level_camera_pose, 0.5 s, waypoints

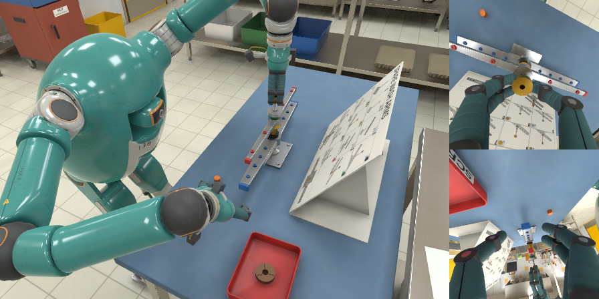R -13 551 459, 27 70 67, -85 -15 50, 58, tips 0 -38 146, 12 37 146, -12 37 147. L 122 457 742, 1 100 0, 15 0 99, 24, tips 0 20 145, 12 -21 146, -12 -21 146. Base. Camera 663, -2 66 76, 100 4 0
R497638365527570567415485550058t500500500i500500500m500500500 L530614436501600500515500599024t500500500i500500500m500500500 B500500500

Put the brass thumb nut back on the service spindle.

L530618436501600500515500599009t500482493i500513495m500514496
